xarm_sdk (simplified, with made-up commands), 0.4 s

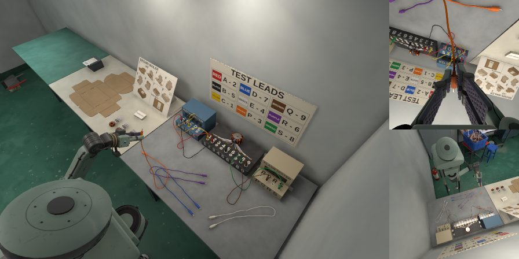R 521 292 280, 79 1 -61, -18 96 -22, 10. Base. Camera 262 -396 1122, 44 46 -77, 69 -73 -4
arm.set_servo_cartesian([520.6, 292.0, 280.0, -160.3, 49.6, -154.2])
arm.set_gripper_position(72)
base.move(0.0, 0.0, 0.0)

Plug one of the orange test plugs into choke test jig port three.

arm.set_servo_cartesian([539.8, 228.5, 390.5, -213.4, 61.9, -226.2])
arm.set_gripper_position(0)
base.move(-0.1, 0.0, 0.0)
